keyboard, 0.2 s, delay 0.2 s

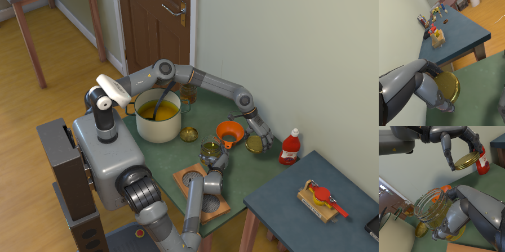R 111 1526 1192, -47 33 82, 88 7 48, 83, tips 10 -1 123, 28 97 125, 6 99 125, -17 99 121. L 302 1475 1200, -2 100 0, -79 -2 62, 82, tips 17 1 124, 28 -97 125, 6 -98 125, -17 -92 121. Base. Camera 1644, 1 75 66, 100 -1 0

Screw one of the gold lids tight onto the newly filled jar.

R> d6 f19 s4 e1 x15 L> a40 r7 s4 e4 x15
